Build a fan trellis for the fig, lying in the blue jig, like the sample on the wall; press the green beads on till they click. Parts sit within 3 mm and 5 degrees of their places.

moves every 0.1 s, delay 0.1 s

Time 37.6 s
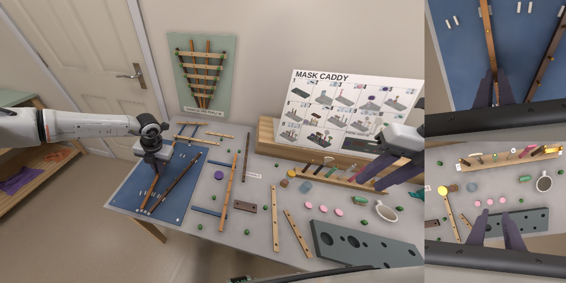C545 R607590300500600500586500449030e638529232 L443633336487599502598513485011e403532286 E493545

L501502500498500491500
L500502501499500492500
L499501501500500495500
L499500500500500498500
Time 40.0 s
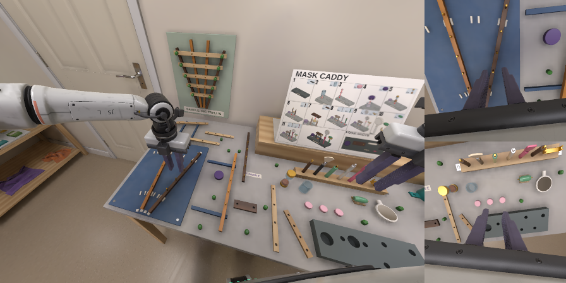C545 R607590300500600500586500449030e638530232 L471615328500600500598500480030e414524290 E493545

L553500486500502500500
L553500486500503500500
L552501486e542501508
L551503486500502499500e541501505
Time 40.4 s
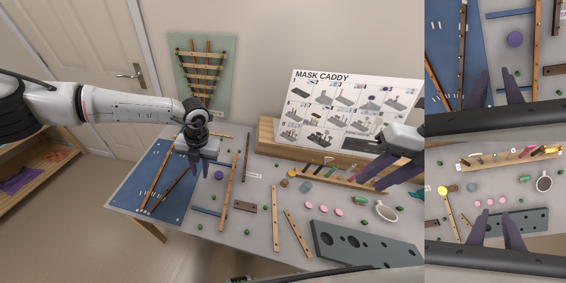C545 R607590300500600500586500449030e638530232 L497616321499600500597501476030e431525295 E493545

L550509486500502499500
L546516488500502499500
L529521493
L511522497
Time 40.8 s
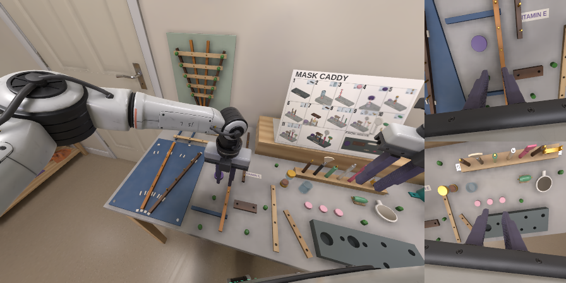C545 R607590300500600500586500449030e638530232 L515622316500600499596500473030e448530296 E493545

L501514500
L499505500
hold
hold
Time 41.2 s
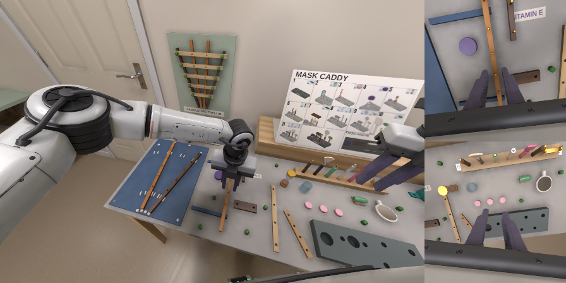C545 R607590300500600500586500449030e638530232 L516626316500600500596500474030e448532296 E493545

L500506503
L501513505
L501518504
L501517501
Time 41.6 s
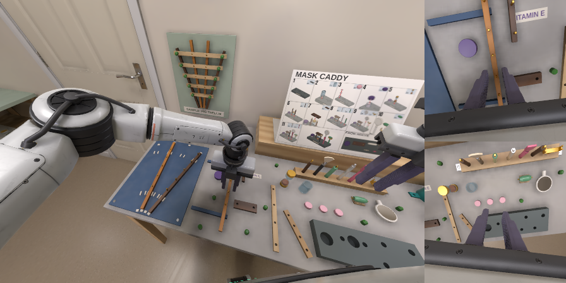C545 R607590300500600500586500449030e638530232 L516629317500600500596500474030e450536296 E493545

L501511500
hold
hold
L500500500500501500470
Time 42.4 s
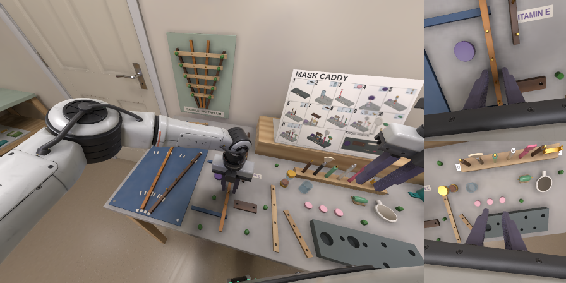C545 R607590300500600500586500449030e638530232 L517633318500600500596500473012e450537296 E493545

hold
hold
hold
L500490500
L498479500
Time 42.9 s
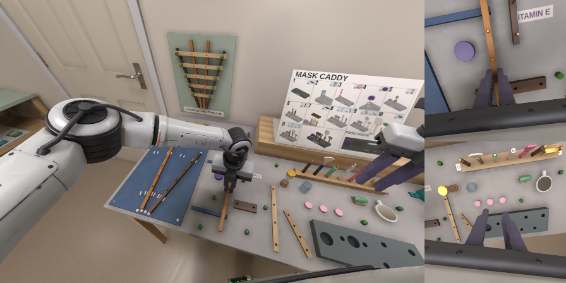C545 R607590300500600500586500449030e638530232 L516630318500600500596500473011e450537295 E493545

L492468502501500501500
L484464504
L470471507500501502500
L458483510500501503500
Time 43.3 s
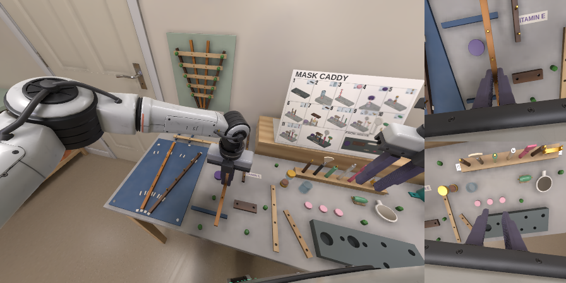C545 R607590301500600500586500449030e638530232 L507617320498600501596502472011e442528296 E493545

L452492512501501503500
L450496513501502503500e465489495
L450499513501502503500
R500500500 L451500513501502504500
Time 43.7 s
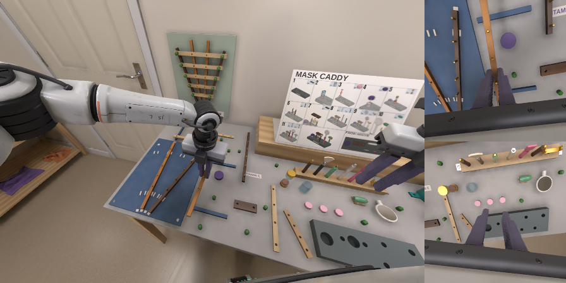C545 R607590300500600500586500449030e638530232 L488616325495600503595506470011e426523294 E493545

L451501512501502504500
L450502512501502504500
L450505512502501503500
L453511512502501503500
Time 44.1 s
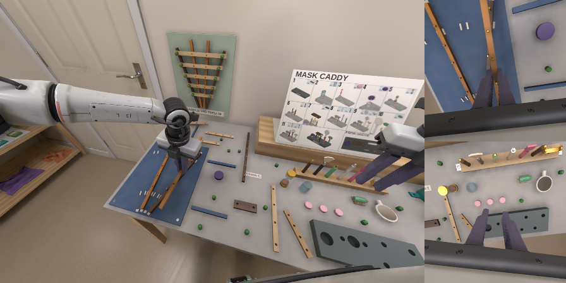C545 R607590300500600500586500449030e638530232 L466617330490599505594511467011e413523290 E493545

L462522511501501503500e485508495
L474530508e493513499
L486529505e498514501
L494522502
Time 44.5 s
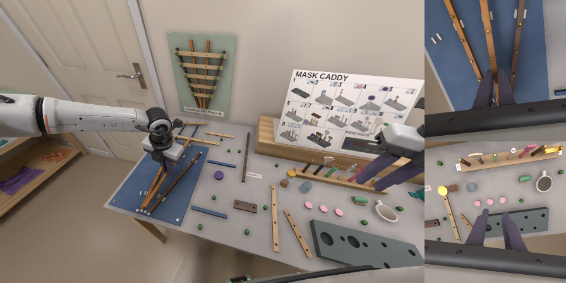C545 R607590300500600500586500449030e638530232 L453628334488599506593513467011e408528288 E493545

L498512501
hold
hold
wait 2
L501502500
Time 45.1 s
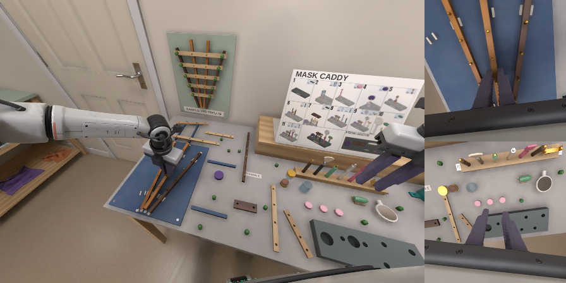C545 R607590300500600500586500449030e638530232 L453631334488599506593513467011e409530289 E493545

L501505499
L500505498500501501500
L500502497499501501500
L502502498499500500500
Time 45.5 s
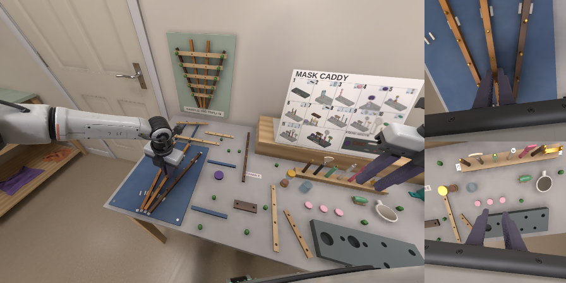C545 R607590300500600500586500449030e638530232 L453633333487599505593514466011e409530289 E493545

L504502499499500499500
L503502499499500496500
L502502500498500493500
L501502500497500491500
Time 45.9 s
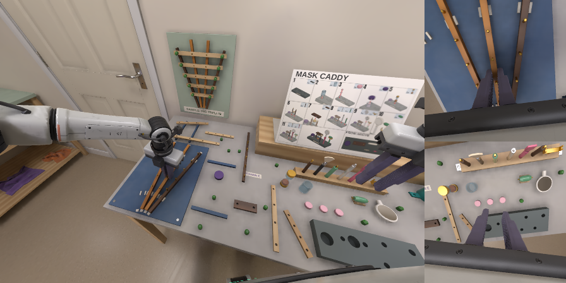C545 R607590300500600500586500449030e638530232 L454633333492600503594509466011e408532288 E493545

L500502500497500491500
hold
hold
L500500501500500500500
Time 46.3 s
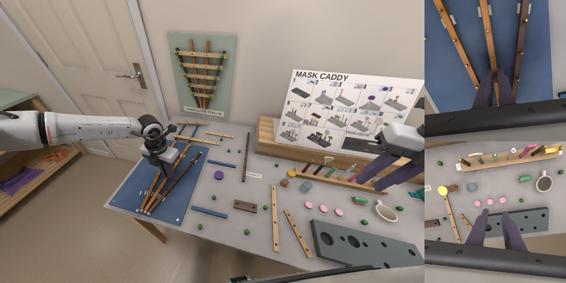C545 R607590300500600500586500449030e638530232 L454634333499600500594501466011e404534287 E493545

hold
hold
L500500500500500500519
hold
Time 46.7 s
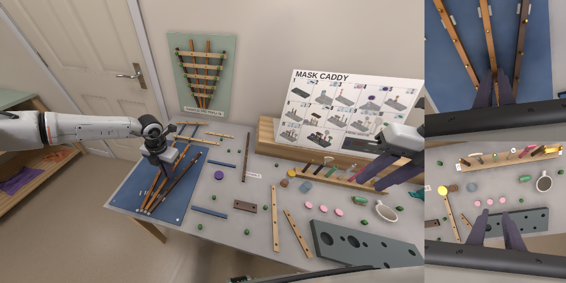C545 R607590300500600500586500449030e638530232 L454634333500600500594500466011e404534287 E493545

hold
hold
hold
hold
L499492500
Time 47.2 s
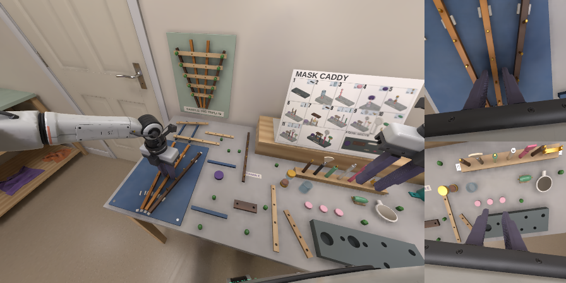C545 R607590300500600500586500449030e638530232 L454634333500600500594500466030e404534287 E493545

L499482500
L500472500
L500466500
L500470500
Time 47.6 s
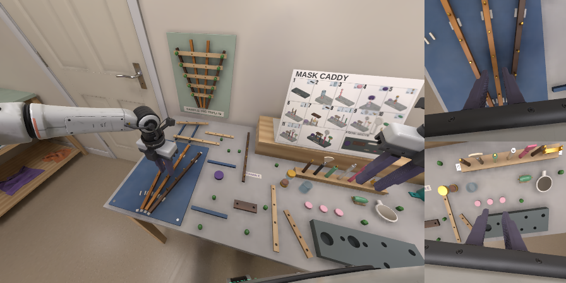C545 R607590300500600500586500449030e638530232 L453621333500600501594500466030e402528285 E493545

L500478500
L500489499
hold
hold
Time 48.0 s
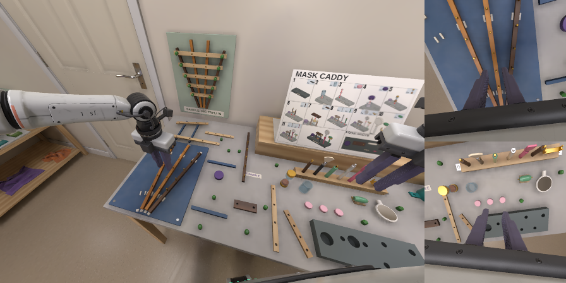C545 R607590300500600500586500449030e638530232 L453616333500600500594500466030e401525284 E493545

hold
B502500496
B508500484
B516499467
R501501500 L501500502 B525499452
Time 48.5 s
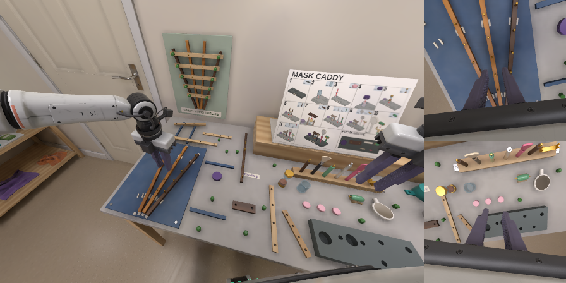C545 R607590301500600500586500449030e638530232 L453617333500600500594500466030e402525285 E493545

L502500502 B531499441
B533498435
B533498436
B530498442
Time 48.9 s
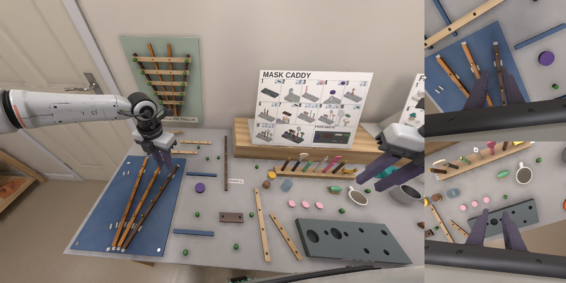C545 R607590300500600500586500449030e638530231 L454616333500600500594500466030e402525285 E493545

B524499452
B516499466
B508500483
R499499500 L499500499
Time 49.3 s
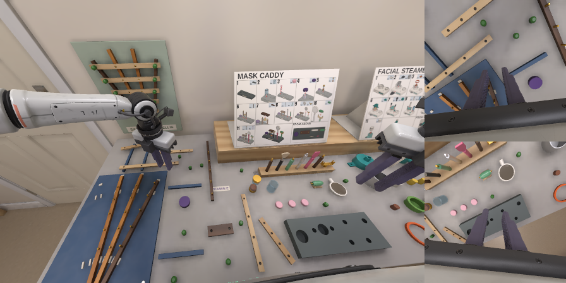C545 R607590300500600500586500449030e638530231 L454616333500600500594500466030e402525284 E493545

L498500499
R500500500
hold
hold
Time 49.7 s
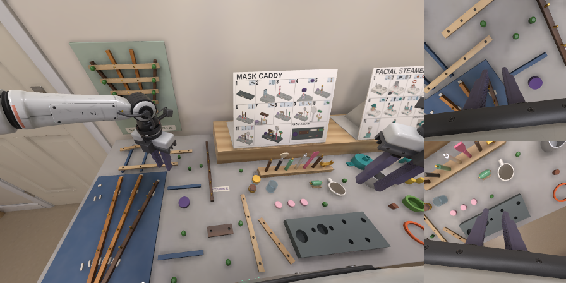C545 R607590300500600500586500449030e638530232 L453617333500600500594500466030e401525284 E493545

hold
L508500501500499500500
L519501503500497500500
L531501505500492500500
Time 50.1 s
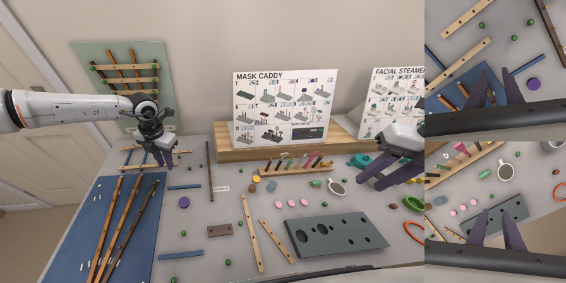C545 R607590300500600500586500449030e638530232 L457617334500600500595500468030e404526286 E493545

L540501507500488500500
L544501508500486500500
L546502508500485500500
L546503508500485500500
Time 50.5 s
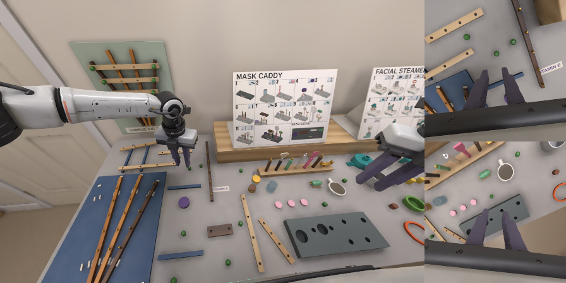C545 R607590300500600500586500449030e638530232 L476617337500600500599500488030e420528293 E493545

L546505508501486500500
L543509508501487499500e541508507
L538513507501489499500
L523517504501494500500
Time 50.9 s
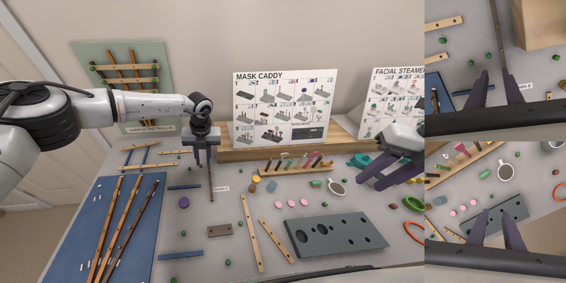C545 R607590300500600500586500449030e638530232 L494621341500600500600500508030e438532296 E493545

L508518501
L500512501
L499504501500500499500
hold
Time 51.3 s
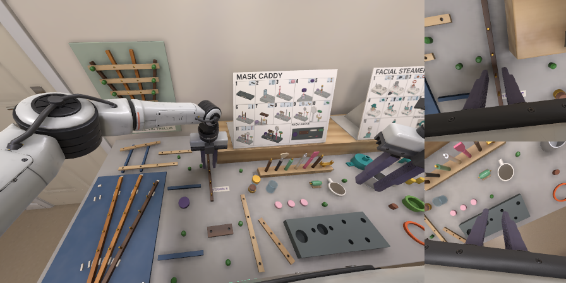C545 R607590300500600500586500449030e638530232 L496626341500600500600500509030e441536296 E493545

hold
hold
L506500502500499500500
L512500504500497500500
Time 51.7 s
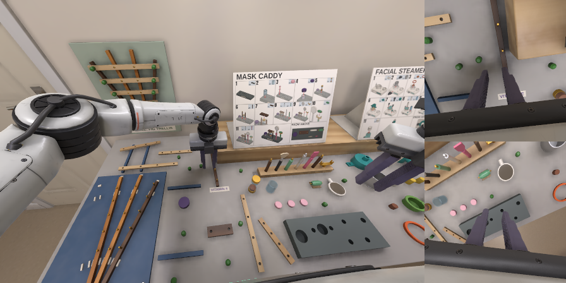C545 R607590300500600500586500449030e638530232 L497626341500600500600500510030e442536296 E493545

L515500504500497500500
L513500503501497500500
L508500502
L502500501500499500500
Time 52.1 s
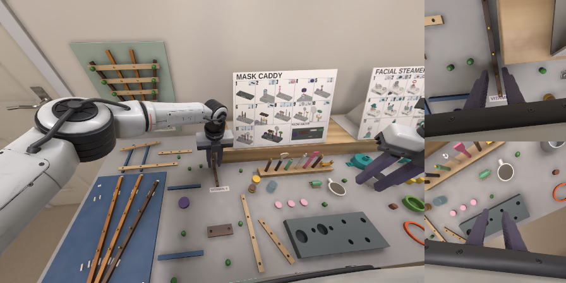C545 R607590300500600500586500449030e638530232 L502626343500600500599500514030e448537296 E493545

hold
hold
L500509500
L500518501
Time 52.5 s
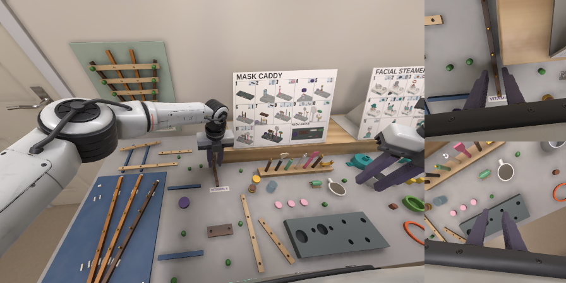C545 R607590300500600500586500449030e638530232 L502628343500600500599500514030e448538296 E493545

L500521500
L500519500
L500512501
L500504500
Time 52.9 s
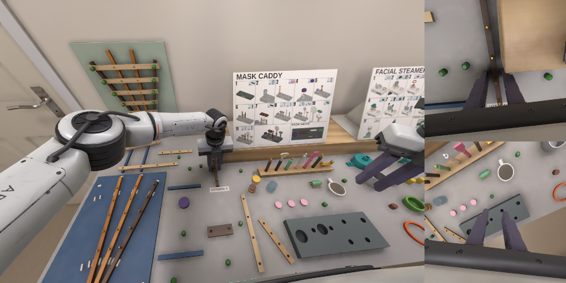C545 R607590300500600500586500449030e638530232 L503635343500600500599500514030e450543295 E493545

hold
L500499500500500500470
hold
L500500500
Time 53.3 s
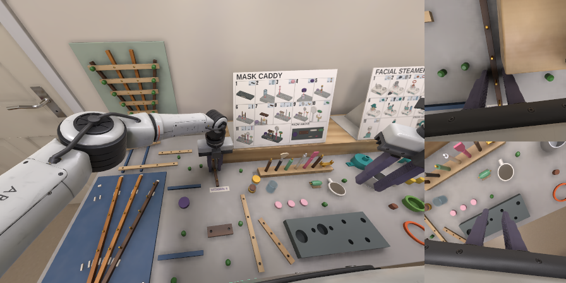C545 R607590300500600500586500449030e638530232 L503635343500600500599500514022e450543295 E493545

hold
hold
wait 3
L500488500
L498475499500499500500
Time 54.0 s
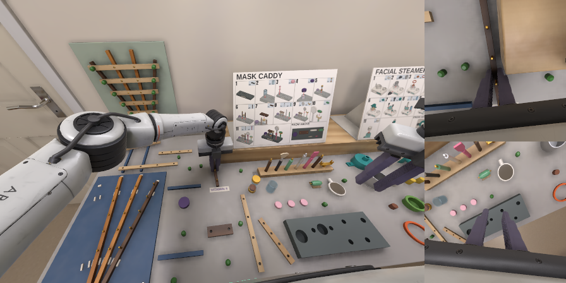C545 R607590300500600500586500449030e638530232 L502635343500600500599500514011e449542295 E493545

L489462496500494500500
L479457492500486500500
L469467489500477499500e460468498
L464482486500470499500e457474494
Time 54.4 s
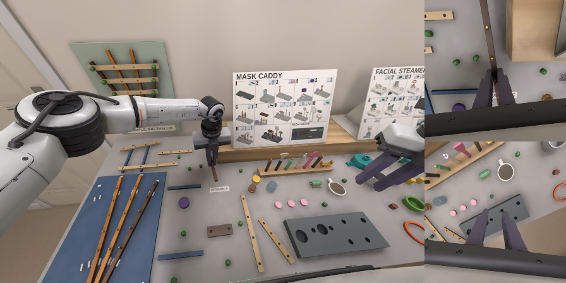C545 R607590300500600500586500449030e638530232 L496619341501600501596499529011e436529296 E493545

L462492486499466498500e460482493
L463496486499465498500
L463499486499466499500
L463500486499466499500
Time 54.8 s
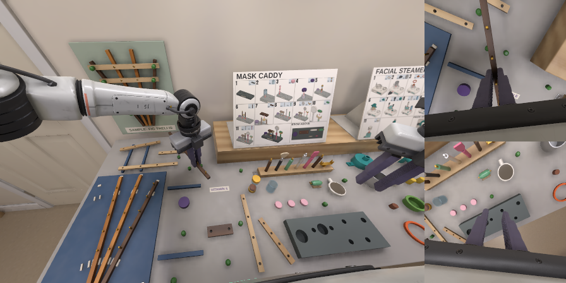C545 R607590300500600500586500449030e638530232 L480615334503600502569497572011e419522291 E493545

L463500486499466498500
L463500486499466498500
L464500486499466498500
L464500486499466499500e472490481
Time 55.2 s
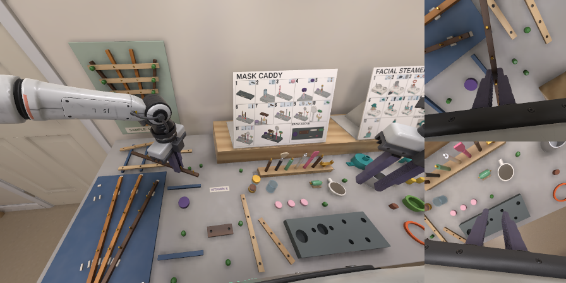C545 R607590300500600500586500449030e638530232 L462615327505600503518496598011e403518284 E493545

L463500486498466499500e473491480
L463500487498466498500e472494478
L464500487498466498500e468503475
L464500486498466498500e468508473
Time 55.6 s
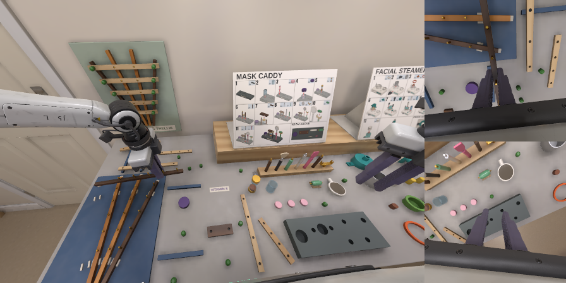C545 R607590300500600500586500449030e638530232 L448615322506600504473498596011e390517274 E493545

L464500486498466498500e469510471
L463500486498466498500e470513469
L463500486498466498500
L464500486498466498500e477511468
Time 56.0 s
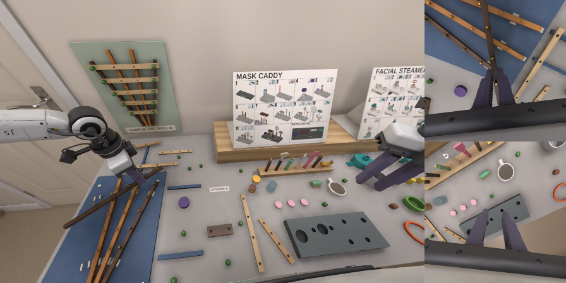C545 R607590300500600500586500449030e638530232 L432615316508600505428503570011e377521260 E493545

L464500487497466497500e479514467
L463501487497466497500
L463500486497467497500
L464500486497467498500
